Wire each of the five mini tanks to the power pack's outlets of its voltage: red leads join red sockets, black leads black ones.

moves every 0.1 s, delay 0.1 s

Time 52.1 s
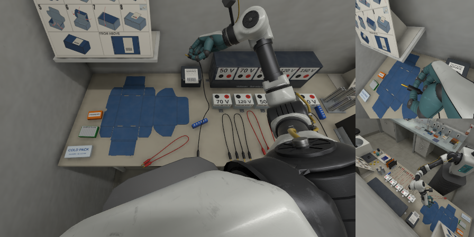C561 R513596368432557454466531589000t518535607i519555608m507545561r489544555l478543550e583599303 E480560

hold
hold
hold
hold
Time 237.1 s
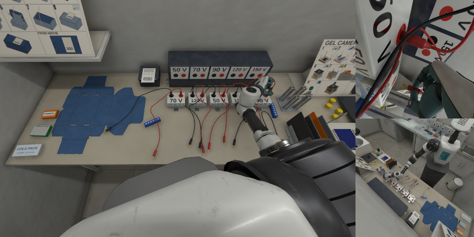C561 R626656381594533500501497600000t517536607i518555610m507545562r490544555l478542550e579618280 E480560

R499505499
R499504499
R499503499
Rt503520487i505480485l500500501
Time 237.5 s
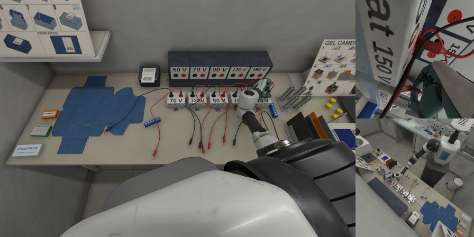C561 R626659381594534501500496600000t517536607i518555609m507545562r490544555l478542550e578618280 E480560

Rt504523485i506477482
Rt504525482i506475479
Rt505528479i507473476
R500502499501500499500t505531474i508470471
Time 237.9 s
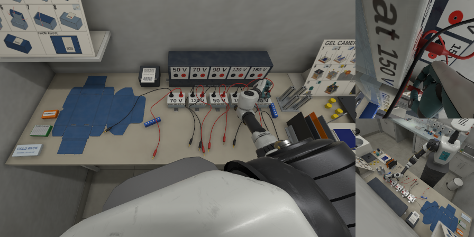C561 R626659381594534501500496600000t517536607i519555609m507545562r490544556l478542551e578618280 E480560

R499506499503501499500
R499510499504501500500t506530475
R499511499505500500500
R499510499507500500500
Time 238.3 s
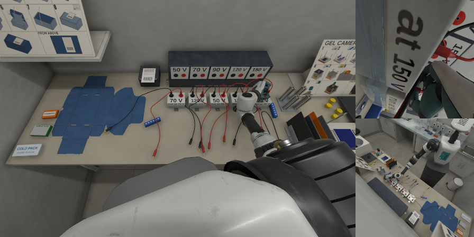C561 R626661381594533502501493600000t516537606i518556610m507545562r490544556l478542551e577619281 E480560

R499513499511500500500
R498514500506500501500
R499513501494499501500
Rt509527478i509467470
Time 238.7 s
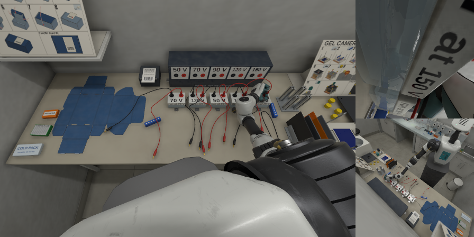C561 R626663382594532504501485599000t513538605i518557610m507545562r490544556l478542551e577619283 E480560

R501509501501500501500
R501509500507501500500
R500508500502500500500
R500507501495500500500
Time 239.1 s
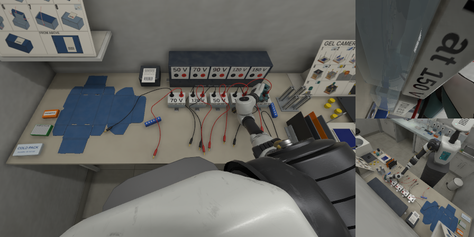C560 R627664382595532505501483599000t512539605i518558610m507545562r490544556l478542551e577619284 E480560

hold
hold
R500507501499500501500
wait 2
R501502501494500500500t508522485i507473479
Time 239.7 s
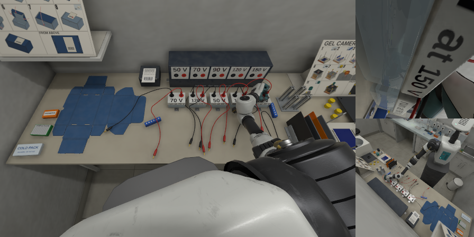C560 R626664382594533504500487599000t512539605i518557610m507545562r490544556l478542551e577619284 E480560

R501497501490500500500t503508496i502489495
R501497501491500500500t500499500i500501500
R500496500t499498500i499504500
R497488500t499496500i499506500
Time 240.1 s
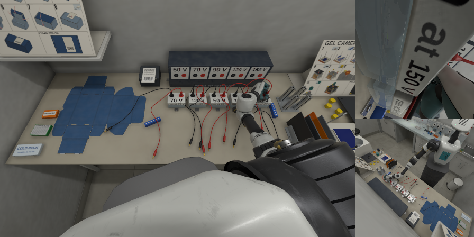C561 R626663381594534502500495600000t513536605i518557610m507545562r490544556l478542551e577619282 E480560

R493477500t502492502i499508499m500499505r500498504l501498503
R486467500t504493501i500504498m500498507r500497506l500499503
R481465499t504498501m500499508r500496505l501498506
R485475499i500499499m500500506r500499505l501500504
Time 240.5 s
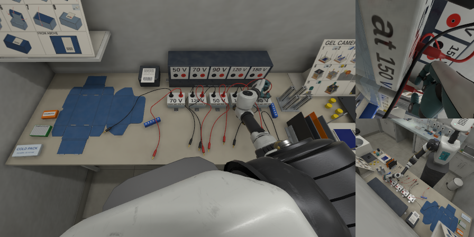C561 R623657381594533501500496600010t515529606i517565609m507544567r490542559l478540553e578619279 E480560

R492488499m500500505r500500504l501500502
Rt501501500r500501503l500500502
Rr500500502
hold
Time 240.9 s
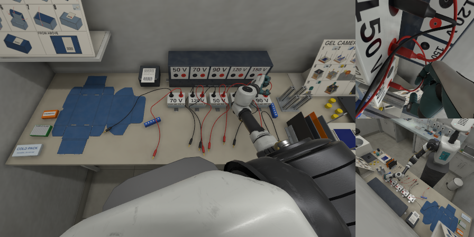C561 R620651381594533501500496600009t517530606i518564608m507543574r490540565l478540558e579619278 E480560

R499496495495499503500t499489501i499512500r500500501l501500501
R497491486487497507500t497481508i497522511
R497487478476494510500t496480511i498519511
R498486475466491510500l500499501
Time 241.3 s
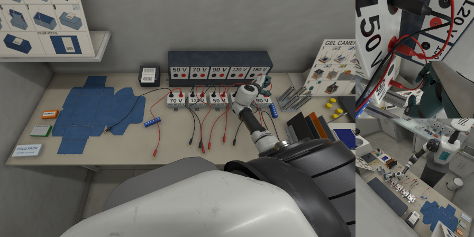C561 R620650378592538500498506600030t516517612i515581616m507543574r490540566l479540559e584617275 E480560

R501488474459488509500
R505494473456486509500t499498502
R508501470454484510500t501499501
R509508465454483513500t502500500
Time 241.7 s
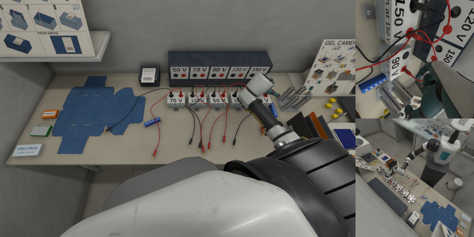C561 R620647368588547492480553582042t513508618i515586619m507543574r490540566l479539560e597606276 E480560

R506514461456482516500
R503517457459482521500
R498518455461482525500
R494516454465484530500
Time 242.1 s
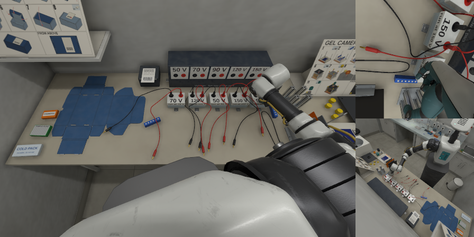C561 R622653355581556484454578542042t515508618i515586619m507543574r490540566l479539560e605596277 E480560

R490517454469486534500
R489516451473489539500
R489518447477492542500
R494518440481497544500
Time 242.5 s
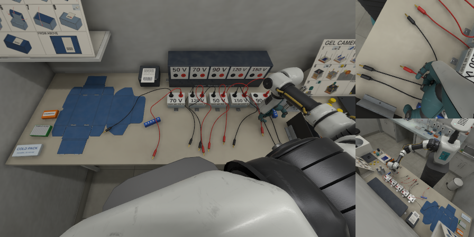C561 R618661337558576471420560498042t515508618i515586619m507543574r490540566l479539560e610587279 E480560

R499518438486501541500
R504515443491504533500
R506511454494504523500
R504505473497503512500
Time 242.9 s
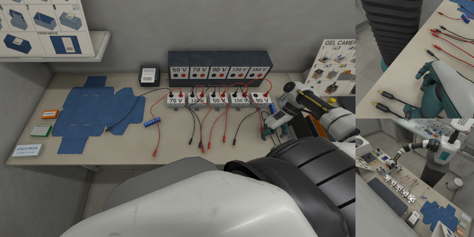C561 R615669313511589455401507489042t515508618i515586619m507543574r490540566l479539560e612584276 E480560

hold
hold
hold
R500504492
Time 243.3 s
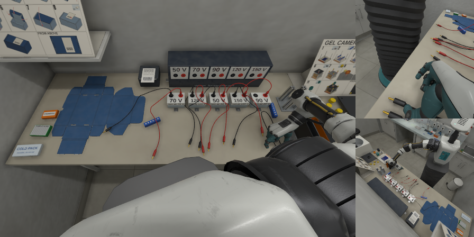C561 R616670308504588454400500491042t515508618i515586619m507543574r490540566l479539560e612585276 E480560

R501509485
R501514483499501500500
R500513488
R499511494
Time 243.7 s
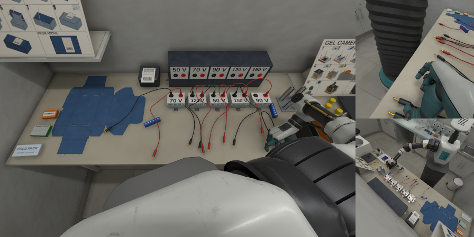C561 R616673305504588453400500491042t515508618i515586619m507543574r490540566l479539560e612586274 E480560

R498507498
R495503500
R491500499
R486499498t499500500
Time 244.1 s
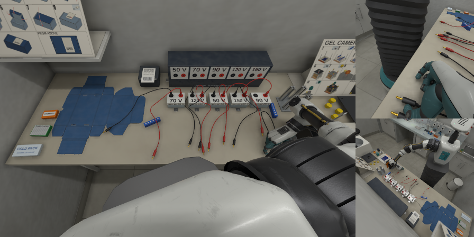C561 R616677303504588453400500491042t516507618i515586619m507543574r490540566l479539560e610590273 E480560

R483499497
R484498498
R487498498
R492499499
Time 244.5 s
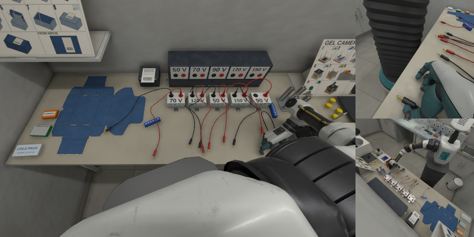C561 R611677303504588453400500491043t516507618i515586619m507543574r490540566l479539560e612588272 E480560

hold
Rt498501500
hold
hold
R500499501500506500500t499505493i500495492
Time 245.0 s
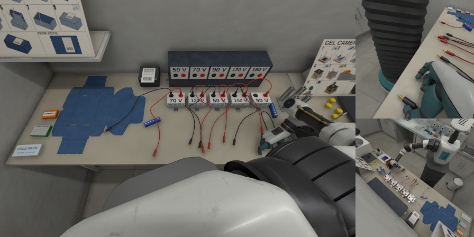C561 R610677302504588453400500491043t516507618i515586619m507543574r490540566l479539560e612587271 E480560

R502499502500511500500t499506492
R505500501500515500500t500505492i500496492
R506501500500515500500t501505494i501496495
R506503498500511500500t501504496i501495497
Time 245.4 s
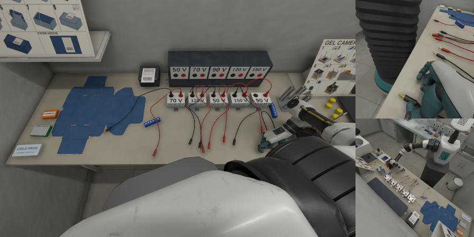C561 R611678303499588452400500503034t515513610i515580611m507543574r490540566l479539560e612586271 E480560

R504503498t501505498i501495499
R502503498t501505499i501495500
R501502499t501505500i501495500
R502500500t501504500i501495500
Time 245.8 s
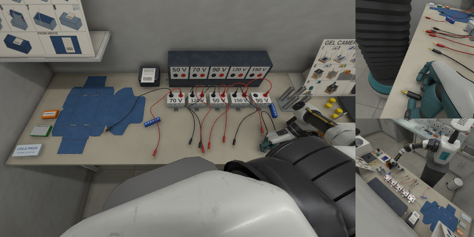C561 R613680302494588453401500512024t516520606i517573608m507543574r490540566l479539560e611588271 E480560

R502499500i500495500
R503499500t500502500i500495500
R502500499i500495500
R502500500t500503500i501495500
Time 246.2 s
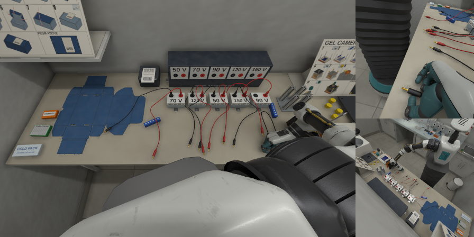C561 R614680303494588453401500512016t517524606i517567608m507543574r490540566l479539560e611589272 E480560

R502500499t500503500i501495500
R502500499t500504500i501495500
R502500499t499503500i500495500
R502500500t499503500i500495500
